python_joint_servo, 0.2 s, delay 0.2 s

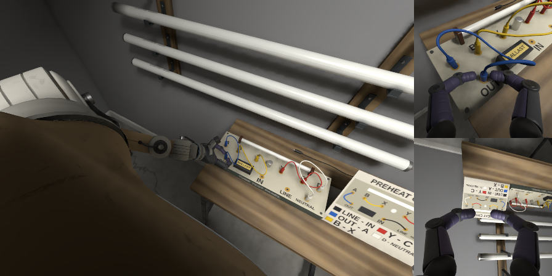R joints -17 65 22 139 -69 -22 5, 343 -349 1011, 58 27 -77, -42 91 0, 25, tips 0 -21 130, 0 21 131. L joints 0 49 -47 98 4 -17 137, 396 275 806, 72 -33 -61, -38 -93 5, 22, tips 0 20 130, 0 -19 131. Torso joints 586. Base. Head 46 53. Camera 66 53 1448, 42 44 -80, 72 -69 0
right.servo_j([-0.296, 1.134, 0.382, 2.428, -1.202, -0.379, 0.090])
right.gripper.move(0.025)
right.move_thumb(0.000, -0.021, 0.130)
right.move_index(0.000, 0.021, 0.131)
left.servo_j([0.001, 0.856, -0.825, 1.710, 0.078, -0.293, 2.391])
left.gripper.move(0.022)
left.move_thumb(0.000, 0.020, 0.130)
left.move_index(0.000, -0.019, 0.131)
torso.move(0.586)
base.move(0.000, 0.000, 0.000)
head.move(0.806, 0.924)

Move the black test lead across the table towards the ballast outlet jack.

left.servo_j([-0.038, 0.898, -0.814, 1.773, 0.097, -0.308, 2.396])
left.gripper.move(0.020)
left.move_thumb(0.000, 0.019, 0.130)
left.move_index(0.000, -0.018, 0.131)
